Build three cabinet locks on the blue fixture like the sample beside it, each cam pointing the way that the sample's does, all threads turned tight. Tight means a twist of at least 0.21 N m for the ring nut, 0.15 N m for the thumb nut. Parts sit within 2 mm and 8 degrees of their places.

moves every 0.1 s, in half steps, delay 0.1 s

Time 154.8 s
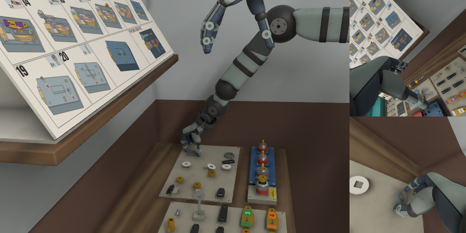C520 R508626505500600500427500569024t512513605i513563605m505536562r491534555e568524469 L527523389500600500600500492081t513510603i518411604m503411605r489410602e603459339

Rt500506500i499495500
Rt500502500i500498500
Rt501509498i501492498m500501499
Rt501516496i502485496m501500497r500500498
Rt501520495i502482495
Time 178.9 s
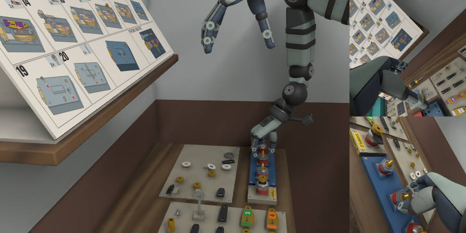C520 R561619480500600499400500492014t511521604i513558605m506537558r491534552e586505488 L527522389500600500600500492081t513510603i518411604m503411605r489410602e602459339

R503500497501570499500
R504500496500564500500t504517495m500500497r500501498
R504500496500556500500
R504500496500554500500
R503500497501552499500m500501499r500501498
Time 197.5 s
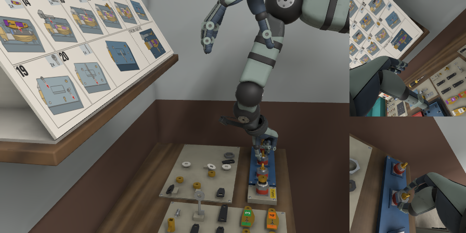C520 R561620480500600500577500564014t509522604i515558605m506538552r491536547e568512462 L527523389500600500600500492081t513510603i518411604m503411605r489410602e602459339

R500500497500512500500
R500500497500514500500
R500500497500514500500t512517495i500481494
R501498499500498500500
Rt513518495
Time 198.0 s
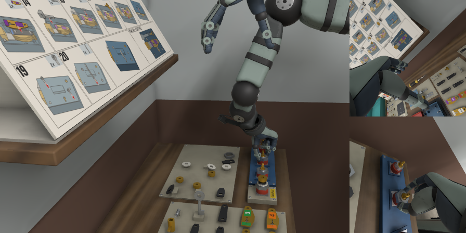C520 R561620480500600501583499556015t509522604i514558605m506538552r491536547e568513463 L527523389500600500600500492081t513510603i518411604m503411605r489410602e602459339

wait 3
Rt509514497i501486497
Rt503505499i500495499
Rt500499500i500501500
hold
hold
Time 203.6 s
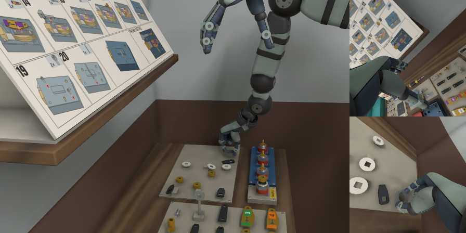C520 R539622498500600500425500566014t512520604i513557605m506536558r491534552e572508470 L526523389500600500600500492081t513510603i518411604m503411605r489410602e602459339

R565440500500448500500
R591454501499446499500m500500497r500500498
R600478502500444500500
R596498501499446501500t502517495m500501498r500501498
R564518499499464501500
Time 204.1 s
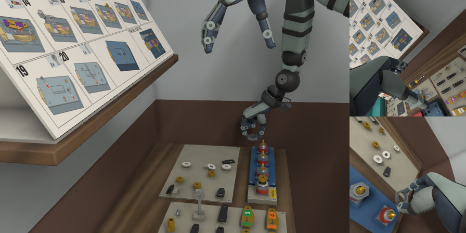C520 R560611499500600500403500523014t512520604i513557605m506536554r491534549e585497482 L527522389500600500600500492081t513510603i518411604m503411605r489410602e602459339

R525532497500482500500
R506524497m500501499r500501499
R501508496500498500500
hold
hold
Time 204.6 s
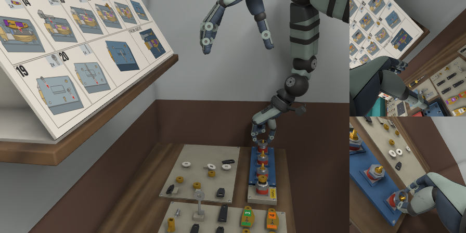C520 R565616499500600500401500510015t513521604i513558605m506538553r491536548e590503491 L526523389500600500600500492081t513510603i518411604m503411605r489410602e602459339

Rt501515496
hold
R501498501
R503498503501500501500
R504500501500500503500t501514497i502486496
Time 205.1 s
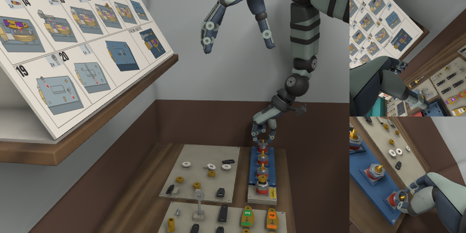C520 R566616500500600500401500510015t513521604i513558605m506538552r491536547e590503491 L527523389500600500600500492081t513510603i518411604m503411605r489410602e602459339

R503506500
R501508499
R501508499
R501506499t501513497i502488497
Rt501512497
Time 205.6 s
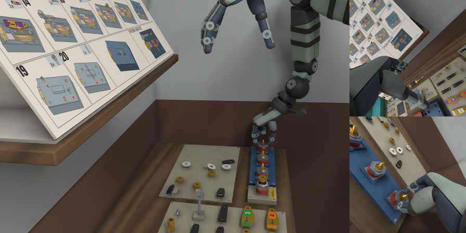C520 R566618500499600500401499510015t513520604i513558605m506538552r491536547e590506493 L527523389500600500600500492081t513510603i518411604m503411605r489410602e602459339

R501498499
hold
hold
hold
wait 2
R503500497500534500500t501515496i502486496
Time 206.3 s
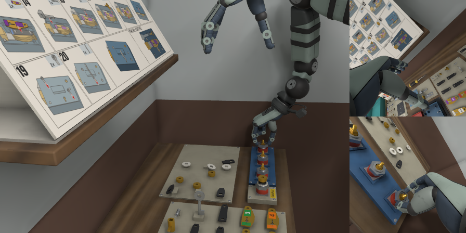C520 R566618500499600500401499510015t513520604i513558605m506538552r491536547e590506493 L527523389500600500600500492081t513510603i518411604m503411605r489410602e602459339

R503500497500568500500t501516496
R504500496501578499500i501485496
R503500497501572499500t502517495i501484495
R503502497501568501500t503517495
R504502499501566501500t503516495
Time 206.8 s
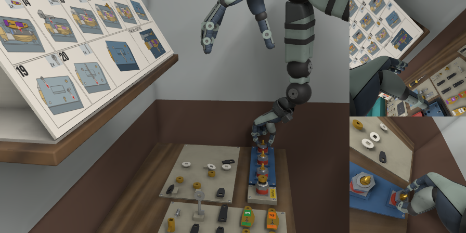C520 R566618500499600500423499564015t512521604i512558605m506538552r491536547e584502485 L527523389500600500600500492081t513510603i518411604m503411605r489410602e602459339

R504500499500568500500t503515496i503485496
R504500499501572499500
R503500497501576499500t502515496i502483496
R501500499501590499500t502516495i501483495
R501500499501604499500
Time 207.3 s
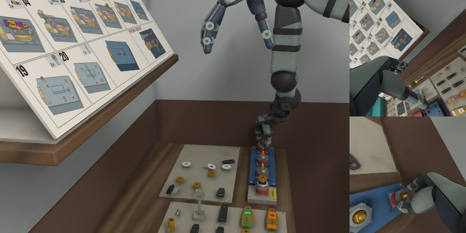C520 R566619500499600501471499596015t513521604i514558605m506538552r491536547e575504472 L527523389500600500600500492081t513510603i518411604m503411605r489410602e602459339

R503500497503610500500
R503500497500610500500t502515496i502485496
R503500497500608500500
R503500497500608500500
R501500496500608500500t502514496i503486496
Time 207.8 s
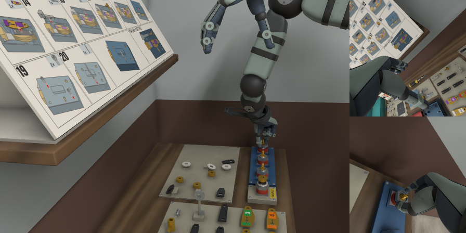C520 R566619500500600502572499569015t513521604i512558605m506538552r491536547e572510471 L527523389500600500600500492081t513510603i518411604m503411605r489410602e602459339

R500500497500608500500
R500500497500606500500t501513497i502487497
R501500499500596500500t501510498i500490498
R501500499499560501500t501503500i500497500
R503500497499524501500t501500500i500500499
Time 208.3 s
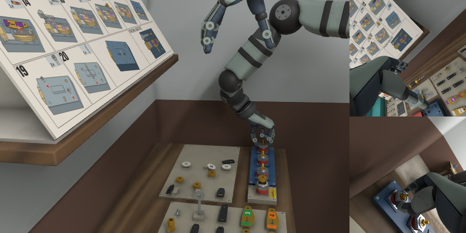C520 R565619500501600501598499482015t512521604i512558605m506538552r491536547e575520481 L527523389500600500600500492081t513510603i518411604m503411605r489410602e602459339

R501498496t501499500i501500500
Ri500501500
Rt500499500i500501500
Rt500497500i500503500
Rt500495500i500505500m500499503r500499503
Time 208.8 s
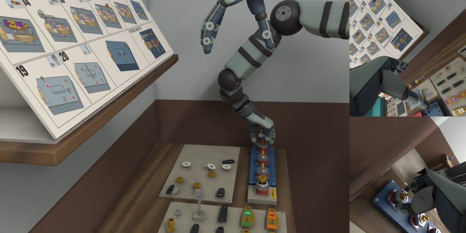C520 R565619499501600500597499477018t513519604i513561606m506538552r491536547e577521483 L527523389500600500600500492081t513510603i518411604m503411605r489410602e602459339

Rm500499505r500499504
R503498497500492500500i500502500r500499505
R503498497500456500500m500500505r500499505
R503498497500416500500m500500505
R503496497500396500500r500499503
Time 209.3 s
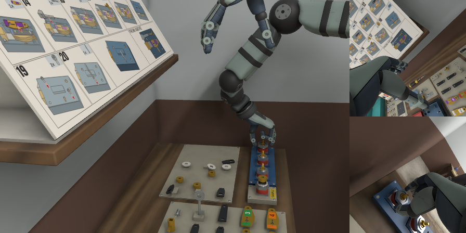C520 R565619499501600500600499500024t513514604i513565606m506537558r491534553e575520481 L527523389500600500600500492081t513510603i518411604m503411605r489410602e602459339

R503496497499392501500m500500503
R501498499499392501500
R503498500500394500500
R503498500500394500500
R501498499499392501500
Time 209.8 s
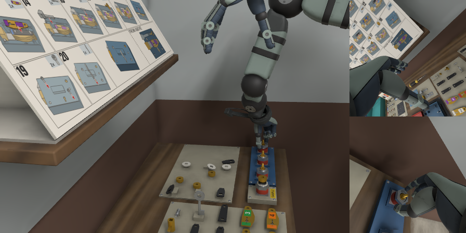C520 R566619499501600500553499585024t513514604i513565606m506537562r491533556e572509471 L527523389500600500600500492081t513510603i518411604m503411605r489410602e603459339

R500498497499392501500
R501498499500396503500
R500498500501408501500
R500498500500418500500
R501498499500422500500
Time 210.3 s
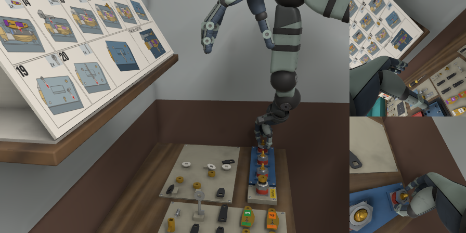C520 R566619500501600500463500593024t513514604i513565606m506537562r491533556e575504472 L527523389500600500600500492081t513510603i518411604m503411605r489410602e602459339

R503498500499428501500
R501498499499432501500
R501498499500432500500t500501501i500498500
R499498499500428500500t500503500i500497499
R499498499499420501500t500509499i500491499m500500499r500501498
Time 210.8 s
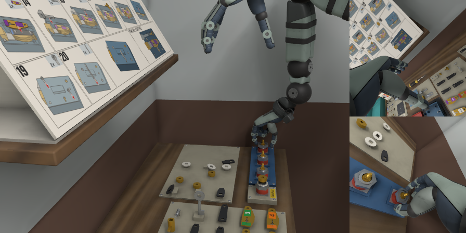C520 R567619500501600500414501550024t513515605i513564606m506537562r491533556e586502487 L527522389500600500600500492081t513510603i518411604m503411605r489410602e602459339

R499496499500432503500t501514497i501486497m500500497r500500497
R500496497500464503500t501517496i502483496
Ri502485496m500500497r500500498
R501498496500498500500t501516496i502484496m500500497r500500498
R501498496500514500500r500500498
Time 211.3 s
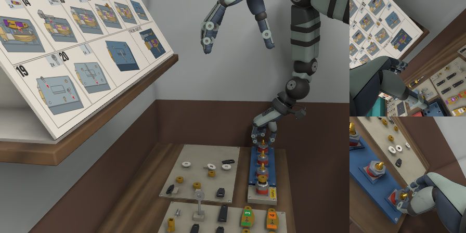C520 R566618500500600500401500514015t513521604i513559605m506537559r491534552e591505493 L527523389500600500600500492081t513510603i518411604m503411605r489410602e602459339

R501500496500548500500t501516496i502483496m500500497r500500498
R501502496500572500500i502483495r500500498
R501500496500576500500
R501500496500572500500t503516496m500500498r500501498
R503502497500568500500
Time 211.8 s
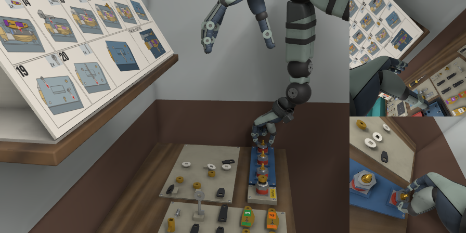C520 R566619500500600500421500561014t511522604i512559605m506537555r491534550e586502486 L527523389500600500600500492081t513510603i518411604m503411605r489410602e602459339

R503502497500570500500
R501500496501574499500m500501498r500501499
R500500497503578500500
R500500497503590500500
R500500497501602499500
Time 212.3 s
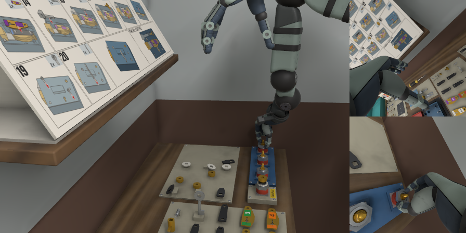C520 R566619500500600500478500597015t512522604i512559605m506538553r491535548e576504474 L527523389500600500600500492081t513510603i518411604m503411605r489410602e602459339

R500500497500608500500
R501500499501610501500
R501500499501610499500
R500500500501610499500
R500502500500610500500
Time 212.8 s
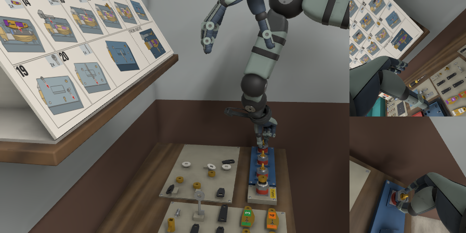C520 R566619500500600500570500572015t512521604i512558605m506538552r491535548e573509472 L527523389500600500600500492081t513510603i518411604m503411605r489410602e602459339

R501500499500610500500
R501500499500610500500
R501502499500608500500t503514496i502486496r500501499
R501500499500574500500t501506499i501494499
R501498499500530500500t499500500i500501500r500499500
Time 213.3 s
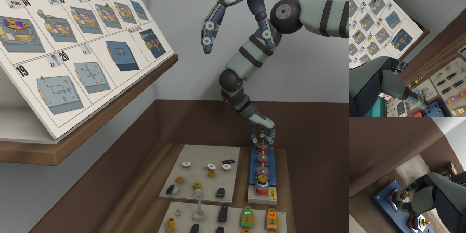C520 R565619500500600500598500482015t511521604i512558605m506538552r491536547e576520482 L527523389500600500600500492081t513510603i518411604m503411605r489410602e602459339

R501498499500474500500t500499500r500499501
R503500497500424500500
R501498496500396500500t500499500i500501500
R501496496500390500500t500498500i500502500
R503496497501392501500t499496500i500504500
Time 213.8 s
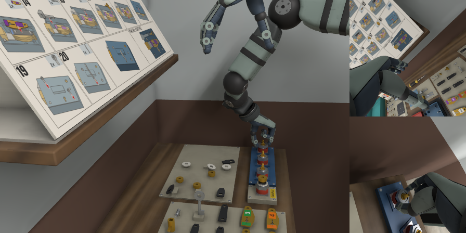C520 R565619499500600500594500533019t512519604i512562605m506538552r491535548e574517478 L526523389500600500600500492081t513510603i518411604m503411605r489410602e602459339

R503498500501392501500t500496500
R503498500500392500500t500498500
R501498499500392500500t501498500i501500500m500499504r500499503
R500496497501394501500m500498506r500499505
R501498499500392503500m500499507
